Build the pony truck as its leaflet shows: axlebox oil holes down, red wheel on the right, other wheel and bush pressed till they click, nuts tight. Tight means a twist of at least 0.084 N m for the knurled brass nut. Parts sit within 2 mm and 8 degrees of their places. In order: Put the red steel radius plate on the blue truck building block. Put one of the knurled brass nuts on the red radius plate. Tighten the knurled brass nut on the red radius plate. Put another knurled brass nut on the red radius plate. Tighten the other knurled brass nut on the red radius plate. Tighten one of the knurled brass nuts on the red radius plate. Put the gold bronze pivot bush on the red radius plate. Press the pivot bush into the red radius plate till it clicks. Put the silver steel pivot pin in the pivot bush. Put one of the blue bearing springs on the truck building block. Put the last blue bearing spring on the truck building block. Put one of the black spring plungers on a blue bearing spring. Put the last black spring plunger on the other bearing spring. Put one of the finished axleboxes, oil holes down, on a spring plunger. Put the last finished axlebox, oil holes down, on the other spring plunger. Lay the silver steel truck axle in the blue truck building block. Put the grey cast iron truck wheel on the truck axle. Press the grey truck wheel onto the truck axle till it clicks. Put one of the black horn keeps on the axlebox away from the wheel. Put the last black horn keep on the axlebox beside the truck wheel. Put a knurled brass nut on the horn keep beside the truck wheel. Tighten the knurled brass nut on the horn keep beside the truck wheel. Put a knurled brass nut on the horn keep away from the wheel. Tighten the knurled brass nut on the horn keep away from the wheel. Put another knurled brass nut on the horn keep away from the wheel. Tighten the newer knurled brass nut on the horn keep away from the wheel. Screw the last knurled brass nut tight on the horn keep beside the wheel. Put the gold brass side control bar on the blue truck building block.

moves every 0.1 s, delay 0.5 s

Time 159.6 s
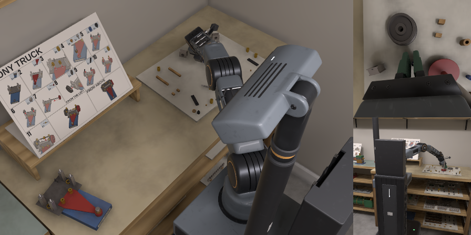C549 R533787583524585547589500455010e537716482

R500484499
R500476499
R500468500
R500463500
R500461499
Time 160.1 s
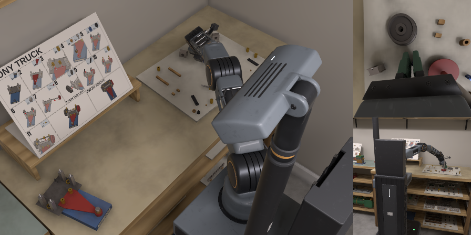C549 R533786583524585547589500455009e537715482

R498462496
R492468488499499499500
R486474477498497498500
R477483464495491495500
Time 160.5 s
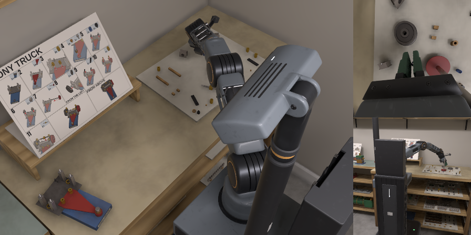C549 R533775583524585547589500455009e537711480

R470490454493486492500
R465495449490481490500
R463497447488477488500
R463499447487475488500
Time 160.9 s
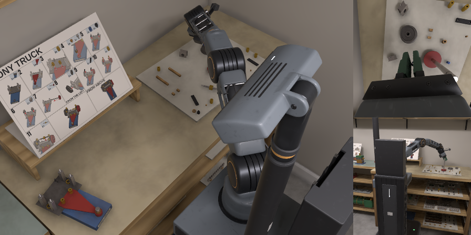C549 R532762581524585547590499456009e537703476

R462500447487475488500
R462500447487475489500
R462501447488474490500
R462501446488474490500
